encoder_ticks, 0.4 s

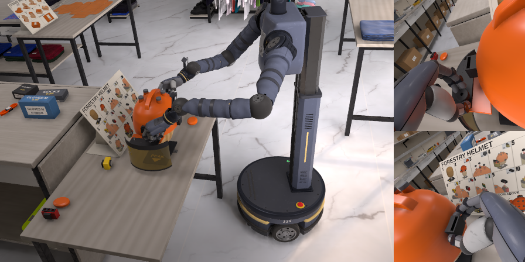R joints 38 13 -53 93 11 -40 102, 609 109 225, 21 88 -42, 97 -24 0, 29, tips 15 25 124, 25 69 125, 8 69 125, -10 43 56, -22 42 51. L joints 53 67 -59 88 60 -42 41, 630 408 199, 17 -20 -97, -97 -19 -13, 24, tips 17 -28 124, 24 -66 126, 6 -66 125, -10 -40 63, -21 -39 56. Torso joints 736. Base. Camera 340 1726 1163, 6 -81 -58, -100 -2 -9
2476,2194,1451,3103,2173,1597,3209,29,15,25,124,25,69,125,8,69,125,-10,43,56,-22,42,51,2653,2805,1374,3054,2730,1571,2515,24,17,-28,124,24,-66,126,6,-66,125,-10,-40,63,-21,-39,56,736,0,0,2048

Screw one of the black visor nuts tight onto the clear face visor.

2478,2196,1450,3103,2176,1598,3208,14,20,68,103,21,44,116,6,47,116,-11,43,56,-22,42,51,2601,2689,1463,3128,2352,1203,3023,25,16,-26,124,24,-67,126,6,-67,125,-10,-40,65,-21,-39,58,736,0,0,2048
